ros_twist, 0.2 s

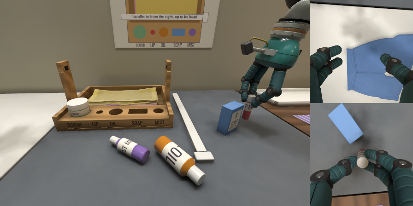R 488 -321 846, 3 16 -99, 99 -17 0, 9, tips 0 -14 145, 12 13 146, -12 10 146. L 504 330 968, 0 1 -100, -100 9 0, 65, tips 0 41 145, 12 -41 147, -12 -41 146. Base. Head -9 26. Camera 194 -14 997, 89 -14 -43, -15 -99 0

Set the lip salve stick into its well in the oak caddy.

right_twist: {linear: {x: 0.043, y: 0.029, z: 0.177}, angular: {x: 0.00, y: 0.00, z: 0.02}}
right_gripper: {position: 0.000}
right_thumb: {thumb_x: 0.000, thumb_y: 0.007, thumb_z: -0.005}
right_index: {index_x: 0.000, index_y: 0.000, index_z: 0.000}
right_middle: {middle_x: 0.000, middle_y: 0.000, middle_z: 0.000}
left_twist: {linear: {x: 0.000, y: 0.000, z: 0.000}, angular: {x: 0.00, y: 0.00, z: 0.00}}
left_gripper: {position: 0.066}
left_thumb: {thumb_x: 0.000, thumb_y: 0.000, thumb_z: 0.000}
left_index: {index_x: 0.000, index_y: 0.000, index_z: 0.000}
left_middle: {middle_x: 0.000, middle_y: 0.000, middle_z: 0.000}
cmd_vel: {linear: {x: 0.000, y: 0.000}, angular: {z: 0.00}}
head: {pan: 0.00, tilt: 0.00}
